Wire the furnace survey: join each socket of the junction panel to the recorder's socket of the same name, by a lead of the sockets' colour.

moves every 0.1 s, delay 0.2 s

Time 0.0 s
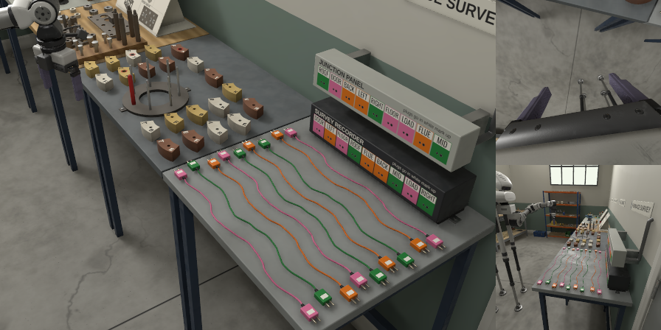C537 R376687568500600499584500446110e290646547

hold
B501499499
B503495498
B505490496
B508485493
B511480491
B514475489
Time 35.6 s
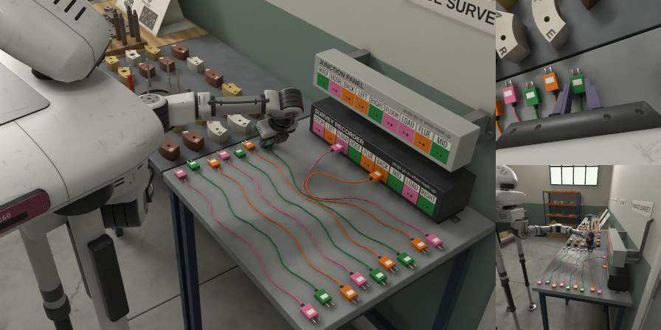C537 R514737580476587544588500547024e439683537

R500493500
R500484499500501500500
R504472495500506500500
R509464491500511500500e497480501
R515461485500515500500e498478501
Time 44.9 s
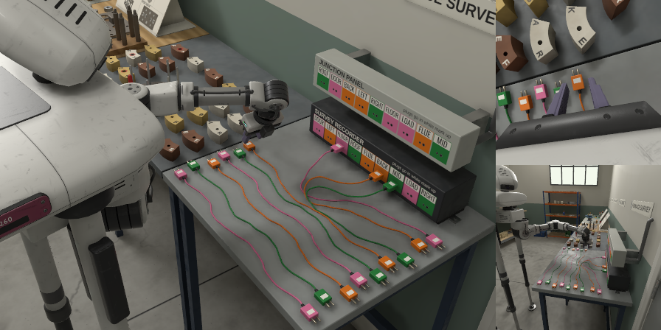C537 R503730576475587543586500550038e428676537

R498517503501499500500
R499517501
R500510501
hold
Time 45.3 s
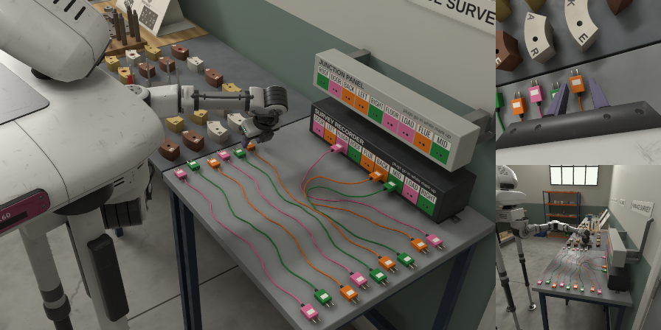C537 R502736577474586543586500552038e428678537

hold
R500500499499500500462
hold
R500500500500500500500
hold
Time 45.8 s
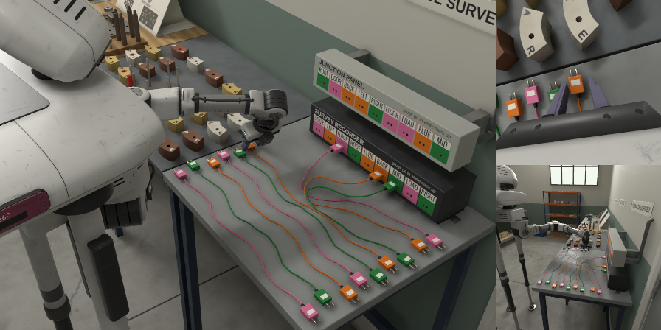C537 R502737577474587543586500552038e428679537

hold
hold
hold
hold
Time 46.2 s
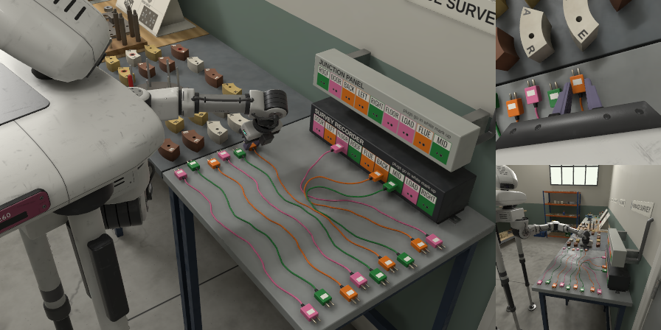C537 R502737577474587543586500552024e428679537

R500493500
R500485500500501500500
R503477500500506500500
R506472500500512500500
R508471499500517500500e490481498
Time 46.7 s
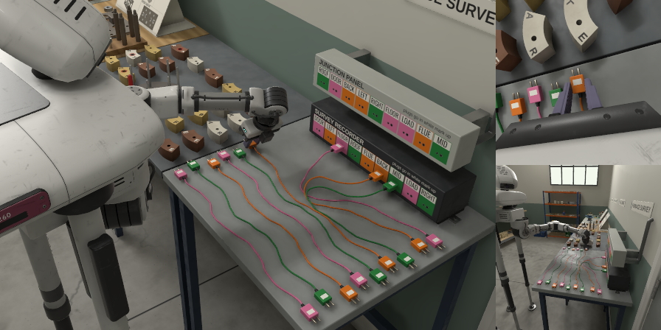C537 R502734577474587543586500551024e428678537

R511472498500519500500e490481498
R513473498500519500500e493484498
R515474498500519500500
R516476497500519500500
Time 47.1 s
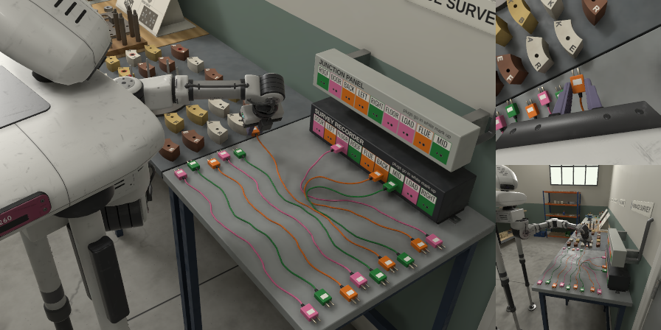C537 R506720577486587548596500527024e424669536

R519476496500519500500
R522480495500519500500
R525484494500519500500
R527492493500518500500e508496501
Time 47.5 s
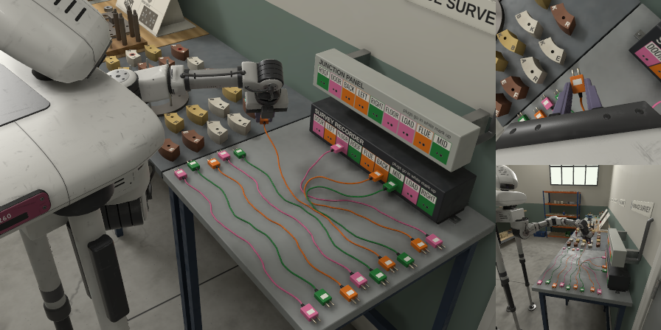C537 R512711575499587550600500503024e424666536

R529499493500519500500e509498501
R529508493500519500500
R527514494500519500500
R525517495500519500500
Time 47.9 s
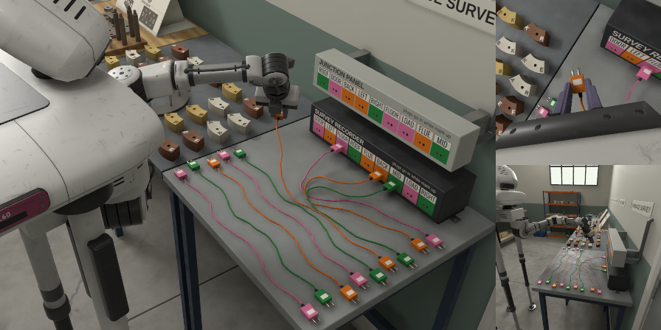C537 R524707572512587548597500475024e427664536

R523519495500519500500
R521521496500519500500
R521523497500519500500e504513501
R520523497500519500500
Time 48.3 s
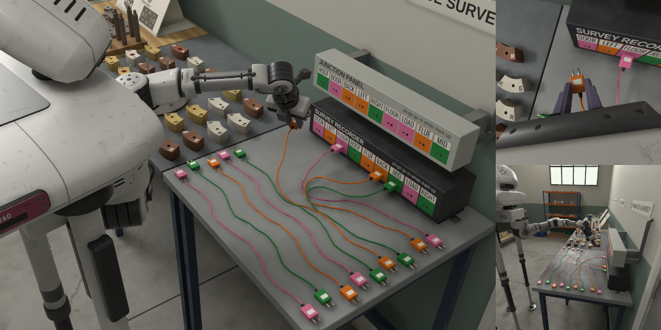C537 R535714570525587543586500449024e430670537

R520522498500519500500
R519521500500518500500
R518519502500516500500
R516512504499511500500
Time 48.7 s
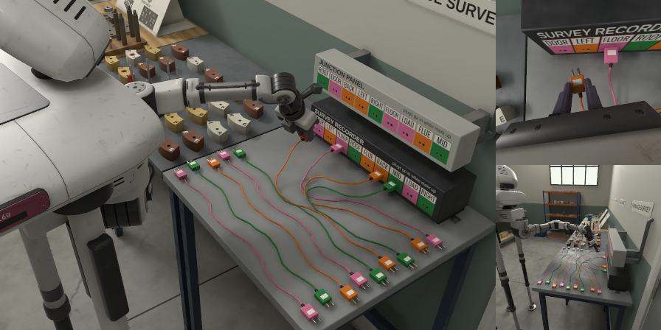C537 R544725568537587533566500425024e434678537

R514505507500505500500
R508500505
hold
hold
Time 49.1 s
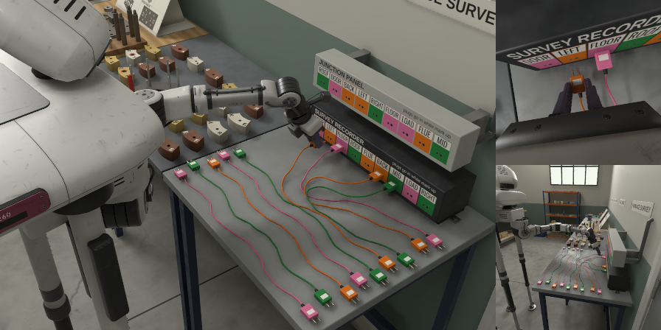C537 R550729570541587527555500417024e437681537

R500500500
hold
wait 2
R502499501499501499500
R504499503499502499500
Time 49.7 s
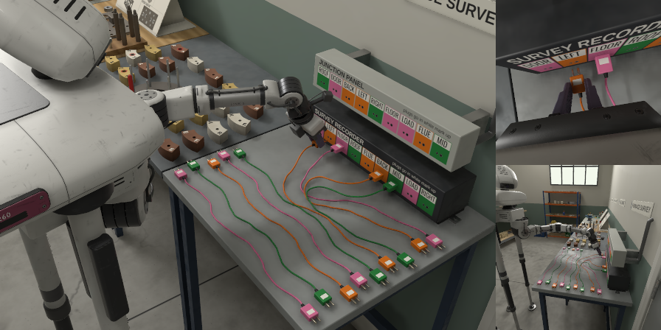C537 R551729570541587528556500417024e438681537

R507499505e507498500
R508500506e509496500
R509500506
R509501506500500499500
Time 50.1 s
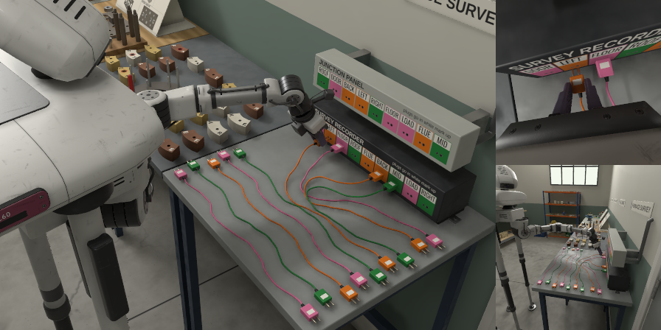C537 R553729572542587526554499416024e440681537

R510502507
R509502506501500499500
R509502507501500498500
R509503506
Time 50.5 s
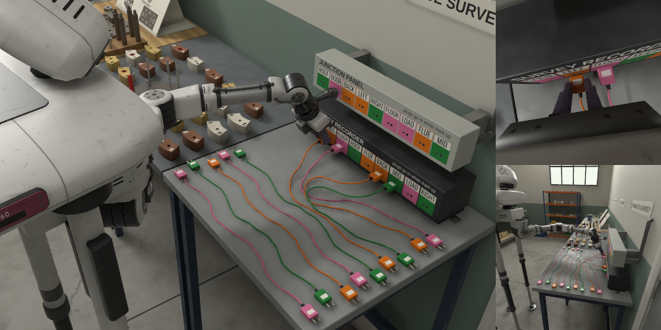C537 R556729574542587525554499416024e443681537

hold
hold
R503501502501500499500
R499500500501500500500
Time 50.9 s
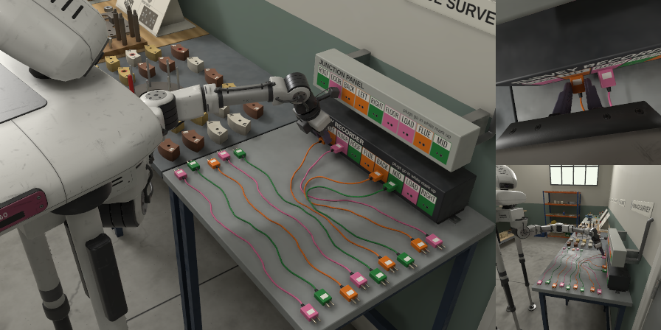C537 R557729574542587525554498416024e445681537

R499500499
hold
hold
R499500499499500500514
